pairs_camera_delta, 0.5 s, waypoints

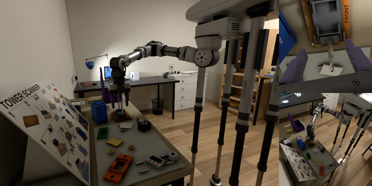R -107 66 786, 2 97 25, 91 -12 40, 67. Base. Camera 1160, -3 -97 -24

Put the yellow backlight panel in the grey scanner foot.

position x=+13 y=+54 z=-198 rotation rx=+2.5 ry=-27.2 rz=-4.3 | base forward=+0 left=+0 turn_left=+0.0
